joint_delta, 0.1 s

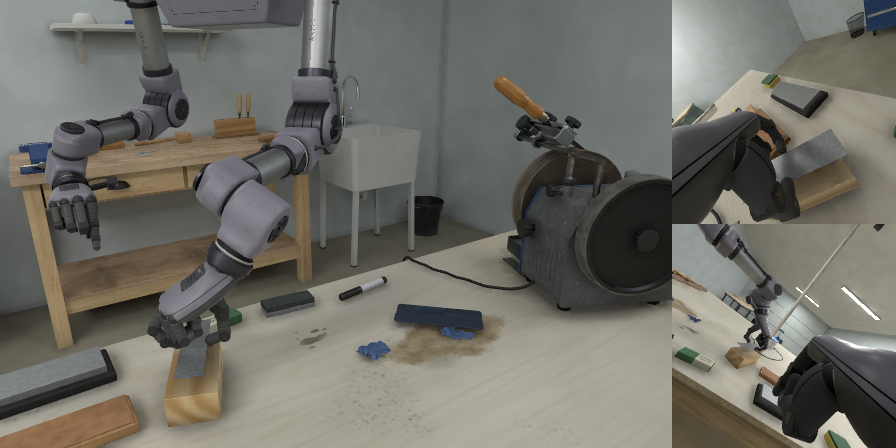R joints -24 7 112 71 -52 -75, 342 -121 151, 32 42 -85, 52 67 53, 0, tips 21 44 80, 20 47 125, 5 44 74, -11 40 66, -27 38 60. L joints 6 0 82 31 -65 -58, 467 188 73, 0 0 -100, -64 77 0, 19, tips 15 -22 108, 23 -69 109, 5 -45 63, -12 -42 56, -28 -39 51. Torso joints 720. Base. Camera 961 614 468, -88 -36 -32, -37 93 -2

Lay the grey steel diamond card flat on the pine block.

Rt501501500i501500500m500500500r500500500l500500500 L500501492503509496485t501492498i500507497m500500500r500500501l500501500 B500500500
